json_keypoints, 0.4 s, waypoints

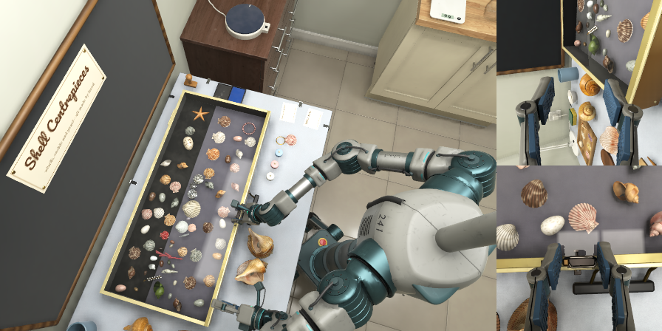R 414 248 859, 48 32 -82, 57 -82 1, 39. L 198 494 950, 77 51 -38, -31 -23 -92, 55. Base. Camera 179 395 2126, 27 -23 -94, -64 -77 0
{"right": {"points": [356.3, 209.7, 956.8, 397.5, 272.2, 858.4, 430.9, 223.5, 859.2]}, "left": {"points": [106.3, 432.5, 995.5, 187.0, 485.6, 915.1, 210.0, 502.5, 984.0]}, "base": [0.0, 0.0, 0.000]}

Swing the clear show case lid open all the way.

{"right": {"points": [358.1, 211.6, 963.2, 400.9, 268.5, 863.5, 428.7, 228.0, 864.4]}, "left": {"points": [107.0, 433.1, 995.2, 187.6, 486.1, 914.6, 210.7, 503.1, 983.6]}, "base": [-0.1, 0.1, 0.000]}
